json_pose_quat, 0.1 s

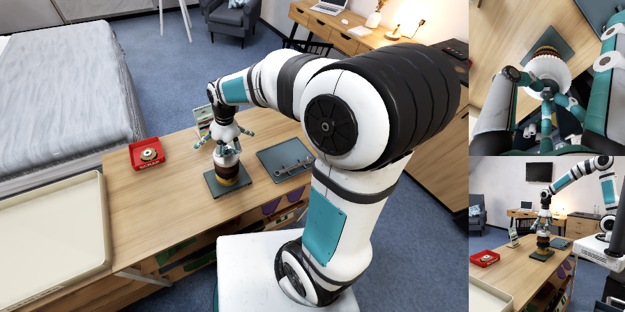R 476 168 234, 0 0 -100, -99 -16 0, 26, tips 0 -21 133, 113 -37 129, 12 17 132, -13 17 133, -106 -34 136. Base. Head -5 54. Camera 15 181 821, 59 -6 -81, -9 -100 0
{"arm": {"position": [0.476, 0.168, 0.234], "rotation": [0.002, 0.761, -0.649, -0.002], "gripper": 0.026, "thumb": [0.000, -0.021, 0.133], "index": [0.113, -0.037, 0.129], "middle": [0.012, 0.017, 0.132], "ring": [-0.013, 0.017, 0.133], "little": [-0.106, -0.034, 0.136]}, "base": [0.000, 0.000, 0.000], "head": [-0.093, 0.940]}

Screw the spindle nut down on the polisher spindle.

{"arm": {"gripper": 0.025, "thumb": [0.000, -0.020, 0.133], "index": [0.112, -0.036, 0.130], "middle": [0.011, 0.016, 0.132], "ring": [-0.012, 0.016, 0.133], "little": [-0.111, -0.036, 0.131]}, "head": [-0.091, 0.940]}
